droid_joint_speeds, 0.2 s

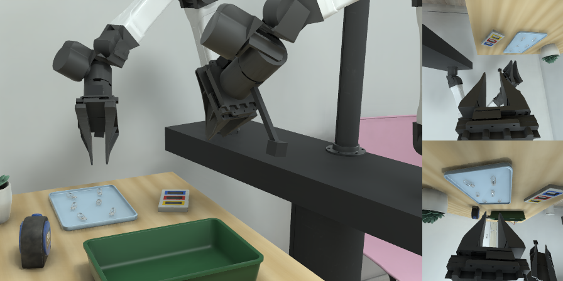R joints 3 18 114 17 50 -45, 469 -195 883, 36 66 -66, -87 50 2, 26. L joints 25 7 108 36 44 -52, 363 49 970, 0 -79 -61, 100 1 -1, 30. Camera 921 757 1197, -59 -77 -26, -79 61 1

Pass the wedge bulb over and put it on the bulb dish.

[-0.18, -0.30, -0.11, 0.56, -0.10, -0.21, 0.65, 0.00, 0.00, 0.00, 0.00, 0.00, 0.00, 0.60]
